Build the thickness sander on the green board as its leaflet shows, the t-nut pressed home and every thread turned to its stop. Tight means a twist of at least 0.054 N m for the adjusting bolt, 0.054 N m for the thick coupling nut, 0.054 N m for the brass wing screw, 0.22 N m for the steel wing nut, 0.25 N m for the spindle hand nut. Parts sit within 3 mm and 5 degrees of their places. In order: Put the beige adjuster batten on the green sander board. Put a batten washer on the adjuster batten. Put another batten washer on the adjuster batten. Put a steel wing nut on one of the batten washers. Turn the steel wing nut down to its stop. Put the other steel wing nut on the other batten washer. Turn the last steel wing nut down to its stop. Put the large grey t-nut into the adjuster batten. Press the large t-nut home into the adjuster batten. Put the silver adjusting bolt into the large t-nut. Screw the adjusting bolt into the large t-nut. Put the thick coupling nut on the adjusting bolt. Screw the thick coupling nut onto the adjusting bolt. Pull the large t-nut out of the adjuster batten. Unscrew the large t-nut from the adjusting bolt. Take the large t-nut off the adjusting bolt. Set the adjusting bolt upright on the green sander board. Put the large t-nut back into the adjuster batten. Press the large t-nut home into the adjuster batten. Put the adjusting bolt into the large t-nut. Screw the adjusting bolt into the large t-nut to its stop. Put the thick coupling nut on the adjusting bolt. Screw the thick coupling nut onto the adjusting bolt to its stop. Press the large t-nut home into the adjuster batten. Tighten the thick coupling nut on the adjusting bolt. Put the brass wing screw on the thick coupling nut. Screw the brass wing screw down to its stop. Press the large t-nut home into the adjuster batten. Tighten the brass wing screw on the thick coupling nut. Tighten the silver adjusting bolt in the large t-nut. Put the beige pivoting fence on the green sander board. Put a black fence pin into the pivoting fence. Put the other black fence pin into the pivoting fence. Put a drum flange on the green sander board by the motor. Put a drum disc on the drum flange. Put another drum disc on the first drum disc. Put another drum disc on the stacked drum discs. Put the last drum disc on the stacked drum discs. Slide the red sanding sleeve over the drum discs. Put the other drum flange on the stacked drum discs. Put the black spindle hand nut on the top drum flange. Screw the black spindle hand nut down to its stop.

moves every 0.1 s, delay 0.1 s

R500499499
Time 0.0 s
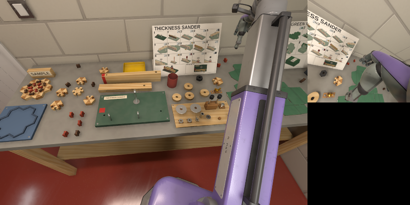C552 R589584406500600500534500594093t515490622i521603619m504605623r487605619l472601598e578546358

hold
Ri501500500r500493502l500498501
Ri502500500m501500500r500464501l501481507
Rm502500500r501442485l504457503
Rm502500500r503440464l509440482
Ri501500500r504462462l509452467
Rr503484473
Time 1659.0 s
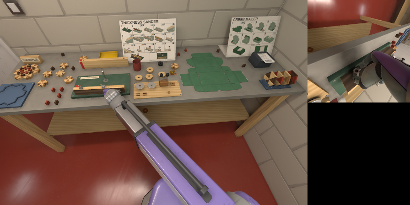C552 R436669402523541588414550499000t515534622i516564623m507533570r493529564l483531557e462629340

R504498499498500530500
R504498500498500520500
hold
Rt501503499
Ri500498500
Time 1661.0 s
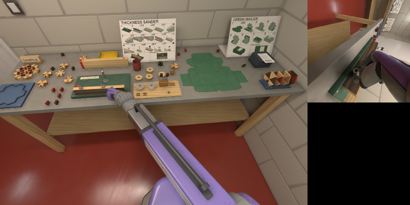C552 R436670401507550587401516499000t516536622i516564622m507533570r493529564l483531557e475633339

Rt501508497i500494499m499502513r499501510l500501511
Rt500507498m500501505r499501503l501501504
Rt501511496i502489497m500499496r500499496l501500497
Rt501515494i502485496l501500496
Ri502485496m500499496r500499496l501500496
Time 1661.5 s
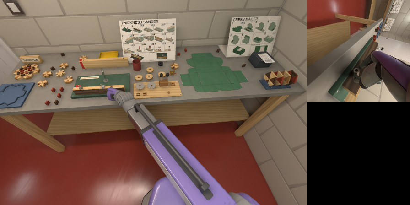C552 R436670401507550587401516499000t516537622i516564622m507534579r492529571l483531564e475633339

Rm500499496r500499496l501500496
Rm500499496r500499496l501500496
Rm500499496r500500496
hold
Rm500500497r500500497l500500499
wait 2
R501498498
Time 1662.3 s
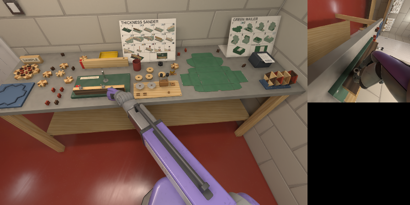C552 R436670401507550587401516499000t515537621i516564622m507533571r492528564l483531557e475633339

R501498496
R501498494
R501498493
R501498494
R501497495
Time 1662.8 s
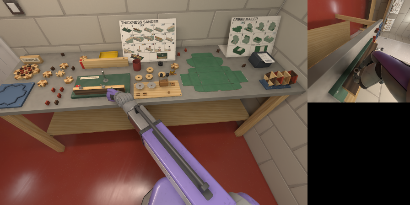C552 R437669399506550587401516498000t515537621i516564622m507533571r492528564l483531557e475633337

hold
hold
hold
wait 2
R501496497
R503493495500501501500
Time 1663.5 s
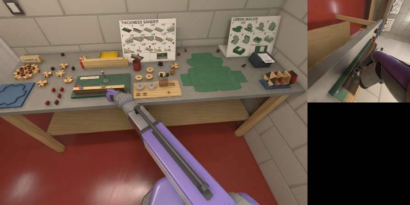C552 R437669398507550586401516499000t515537621i516564622m507533571r492528564l483531557e475633336

R509490494501507501500
R516489496501515502500
R521492499501523503500
R523496502501528504500
R527499505502533504500
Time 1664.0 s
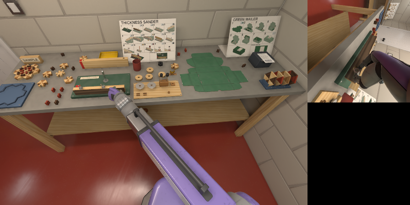C552 R444665396524550583403512521000t515537621i516564622m507533571r492528564l483531557e474630331

R530500508502536505500
R532501510503537505500
R534502511503538505500
R535502511503539504500
R535503511502539504500
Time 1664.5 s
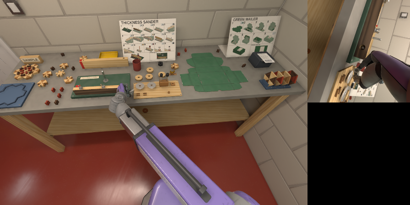C552 R461666400564552557432503573000t515537621i516564622m507533571r492528564l483531557e466632332

R533504511502538504500
R531506511502537504500
R526508509501530503500
R520510506501520502500
R513508503500511501500
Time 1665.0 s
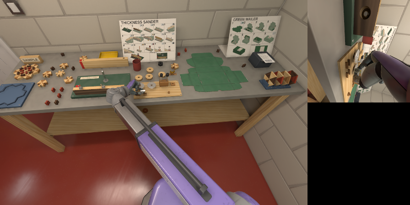C552 R476670404581556515483498599000t515537621i516564622m507533571r492528564l483531557e458635348

R506504501500505500500
hold
hold
hold
R501501499501501500500
R501504498
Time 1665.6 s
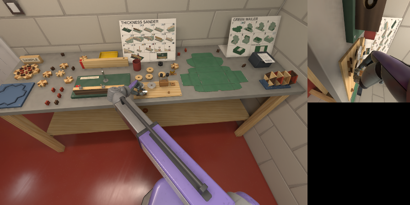C552 R478672404582557510490498599000t515537621i516564622m507533571r492528564l483531557e458637352

R501505498501501500500
R501504498501501500500
hold
Rt500514495i502484496m500500499r499501498l501500500
hold
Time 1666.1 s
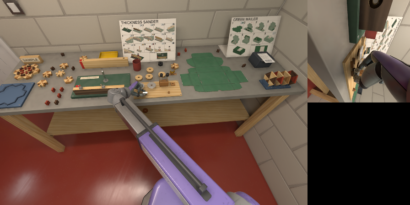C552 R479674403582556509492496600000t515537621i516564622m507533571r492528564l483531557e457639351

hold
hold
Rt502511496i502489497r500500499
R501499499501501501500t501504499i501496500r500500499
Rt500499500i500501500r499500500l500500501
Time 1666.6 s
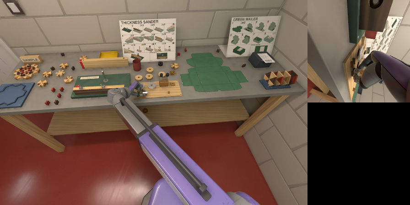C552 R479674403582556509492496600000t514537622i516563622m507533570r492529564l483531556e457639351

R500499499500500500500r499500500l500500501
Rt500499500i499500500r500500499l501500500
Rt500499500i500501500r500500499l501500500
Rt500497500i500503500
Rt500493500i500507500m500500504r500500503l500500504
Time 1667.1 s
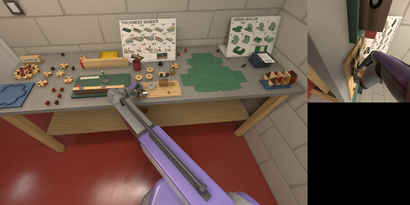C552 R478674403582557509492496600000t514535622i515566623m507533570r492528564l483531556e457639351

Rt501491500i500507500m500500507r500501506l500500505
Ri500504500m500502511l500501509
Rm500502507r499502509l500500505
Ri500499500m500501504l500501507
R500499500499500502500i500498500m500501503r499502506l500501505
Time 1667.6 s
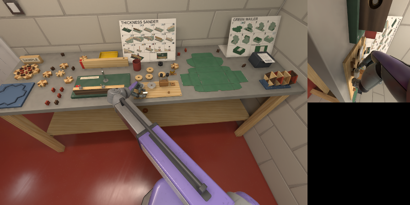C552 R478674403582557509492496600012t515526622i515572623m507534580r492530572l482531564e457639351

R498497500498500504500l500501505
R497496500498500506500m500501503
R496497499498500507500m499502504
R497498500498500506500
hold
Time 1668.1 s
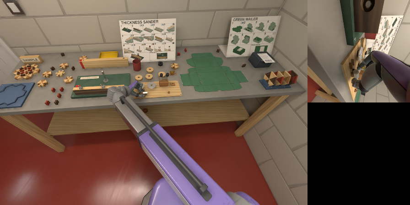C552 R477673403578562507493498600012t515525622i515571623m507535584r491532578l482532570e458636352

Rm500500501
R501499499
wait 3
R502500499499500499500
R503501500498499499500
R503501500
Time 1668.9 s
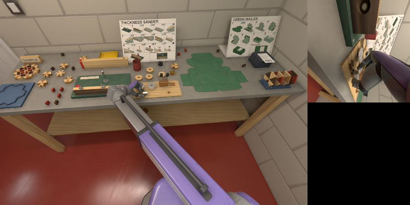C552 R476673403576564506493499600013t515525622i515570623m506536587r491532578l482532570e458635353

hold
hold
hold
Rt501503500i500495500
Rt500505500i500493499
hold
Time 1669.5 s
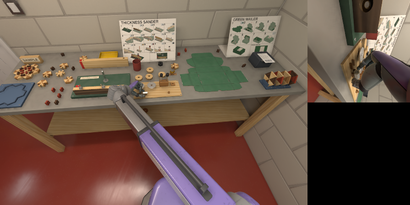C552 R477674403577564506492501600010t515527622i516568623m506536587r491532578l482532570e459635353

Rt500504500
Rt500504500i499504501
Rt500504500
Rt500505500
Rt500504500i500502500
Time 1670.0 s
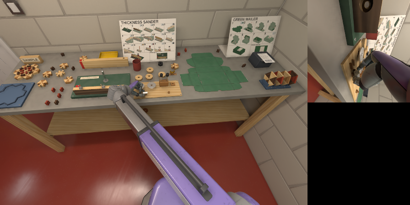C552 R477674403577564506492501600004t515533622i515568623m506536587r491532578l482532570e459635353

Rt500504500
Rt500501499i500496499
Rt501506497i501489498m500499498r500499498l501500500
Rt501512495i502484497m500498496r500499496l501499497
Rt502516493i503483496m500498496l502499496
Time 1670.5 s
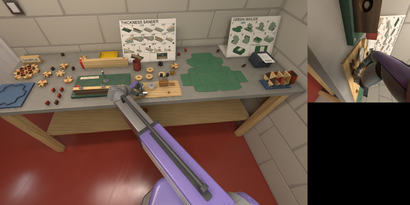C552 R477674403577564506492501600000t515536621i515565622m506536586r491531578l482532569e459635353

Rm500498496r500499496l502499496
Rm501498496r500499496l502500496
Rm501499496r500499496l501499496
Rm500499496r500499496l501499496
Rm500499496r500499496l500500497
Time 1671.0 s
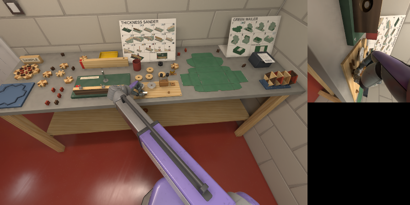C552 R477674403577564506492501600000t515537621i516564622m507533579r491530572l484530561e459635353

Rm500499496r500499496l500500498
Rm500499496r500499496l500500498
R501496499m500499496r500499496l500501498
R501493499
R501489499t503515494m500500497r500500496l500501499
R499486499499498500500
R492482497497492497500
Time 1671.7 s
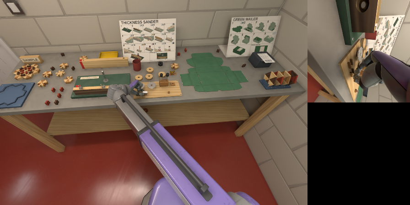C552 R477672403577564506492501600000t515537621i516564622m507532572r492528566l483531557e459633353

R483481495495485494500m500501498r500501497
R475484492492475490500
R469489490489467487500
R466492488488463486500
R465493488487462486500
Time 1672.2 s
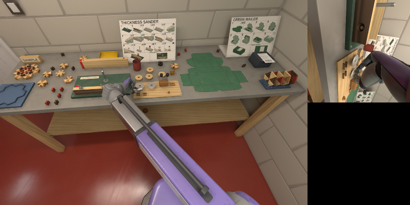C552 R468664401579556525462515591000t516537621i516564622m507533570r492529564l483531556e457627345

R465494488487462486500
R465495489487461486500
R465496489487461486500
R466496490487461486500
R468498492488462486500
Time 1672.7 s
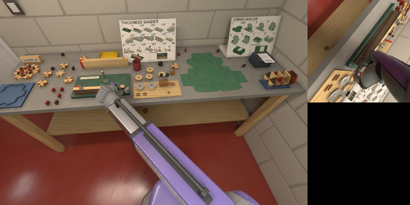C552 R449661397563547562423546544000t516537621i516564622m507533570r492529564l483531556e456621338

R473500495489466488500
R479505499491475492500
R486509502494485495500
R493508502
hold
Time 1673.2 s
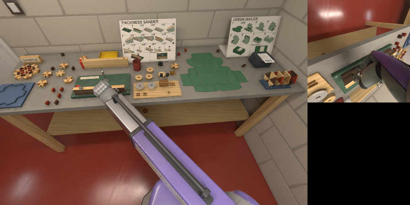C552 R435663396536549579423564496000t516537621i516564622m507533570r492529564l483531556e453618341

hold
hold
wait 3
R503503500501499500500
R505507501503498500500
R507510502504498501500
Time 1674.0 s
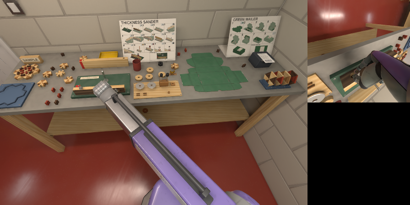C552 R435665396535549580424564494000t516537621i516564622m507533570r492529564l483531556e453619342

R506509502503498501500
R504506502
R501502502501499500500
R501500502
hold
